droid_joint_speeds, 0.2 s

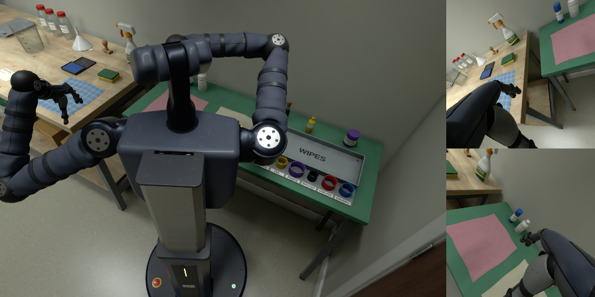R joints 112 9 -85 109 -103 97 -82, 437 66 260, 0 0 -100, 100 0 0, 96, tips 15 -12 123, 24 105 124, 6 106 125, -10 40 67, -21 39 59. L joints -37 57 77 133 84 -97 10, 304 464 196, 0 0 -100, -100 0 0, 96, tips 15 12 123, 24 -105 124, 6 -106 125, -10 -40 66, -22 -39 60. Torso joints 670. Base. Camera -435 -103 867, 66 0 -75, 3 -100 3

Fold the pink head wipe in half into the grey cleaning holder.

[0.00, 0.00, 0.00, 0.00, 0.00, 0.00, 0.00, 0.00, 0.000, 0.000, 0.000, 0.000, 0.000, 0.000, 0.000, 0.000, 0.000, 0.000, 0.000, 0.000, 0.000, 0.000, 0.000, 0.00, 0.00, 0.00, 0.00, 0.00, 0.00, 0.00, 0.00, 0.000, 0.000, 0.000, 0.000, 0.000, 0.000, 0.000, 0.000, 0.000, 0.000, 0.000, 0.000, 0.000, 0.000, 0.000, 0.000, 0.000, 0.000, -0.36]
